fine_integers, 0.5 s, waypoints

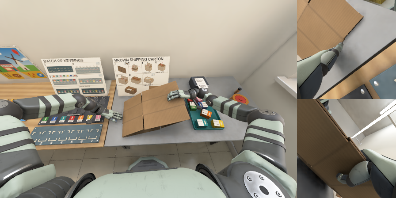R 473 -170 164, -4 80 -60, -4 60 80, 26, tips 13 22 103, 18 60 105, 3 61 105, -11 59 102. L 443 254 12, -4 24 -97, -12 96 25, 26, tips 46 -87 62, 22 -121 81, 3 -130 84, -15 -121 82. Base. Head -4 54. Camera 127 -7 668, 59 -4 -81, -7 -100 0
47348,-16966,16357,785,-27974,-13894,2558,1329,2220,10339,1815,6023,10506,337,6053,10504,-1066,5879,10190,44338,25383,1175,1976,-30836,-3869,2586,4611,-8722,6243,2209,-12094,8127,341,-13043,8409,-1478,-12137,8185,0,0,0,-692,9346

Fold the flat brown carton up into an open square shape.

47290,-16156,15877,792,-27992,-13709,7678,1306,-1014,10238,1751,8278,10517,333,8163,10408,-1052,8070,10212,44306,25244,1107,2046,-30908,-3913,2832,4620,-8717,6245,2198,-12102,8171,568,-13465,7386,-1519,-12093,8231,-37,27,7,-694,9345
